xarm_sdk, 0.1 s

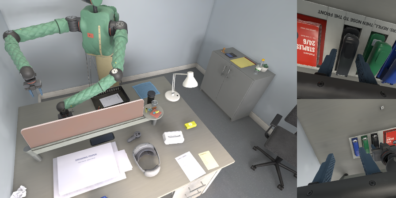R 860 -254 332, 0 0 -100, -51 86 0, 52. L 889 -54 52, 0 0 -100, 52 -86 0, 42. Base. Camera 1841 676 1345, -74 -4 -68, -12 99 7
right.set_servo_cartesian([859.6, -254.3, 331.6, 179.9, 0.1, -149.0])
right.set_gripper_position(400)
left.set_servo_cartesian([888.6, -53.6, 52.1, -179.8, 0.1, 31.1])
left.set_gripper_position(323)
base.move(0.0, 0.0, 0.0)

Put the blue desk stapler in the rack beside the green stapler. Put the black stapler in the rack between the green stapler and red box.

right.set_servo_cartesian([859.8, -254.3, 331.4, 180.0, 0.0, -149.0])
left.set_servo_cartesian([889.2, -53.6, 53.2, -179.8, 0.1, 31.1])
base.move(0.0, -0.1, 0.0)
